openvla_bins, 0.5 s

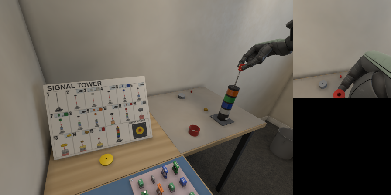R 463 -154 683, -62 66 43, 8 -49 87, 7, tips 20 38 148, 21 74 150, 8 54 76, -13 51 67. Base. Camera 515, 4 -87 -50

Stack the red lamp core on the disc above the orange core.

126 152 142 128 128 128 0 128 128 128 128 128 128 128 128 128 128 128 128 128 128 128
